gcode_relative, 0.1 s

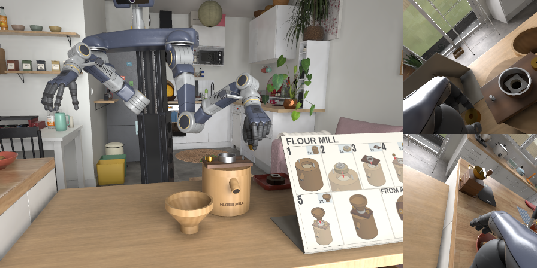R 442 -154 326, 5 0 -100, 100 1 5, 96, tips 15 -12 123, 21 106 124, 4 106 125, -13 107 122, -28 104 102. L 377 504 204, 0 0 -100, -93 -37 0, 11, tips 15 -28 124, 15 -63 125, 7 -45 63, -10 -42 56, -22 -42 51. Base. Camera 1319 508 401, -97 -19 -17, -19 98 0

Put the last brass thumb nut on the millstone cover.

T2 G91 G1 X9.4 Y-8.0 Z0.2 A0.0 B0.0 C0.0 S0.0
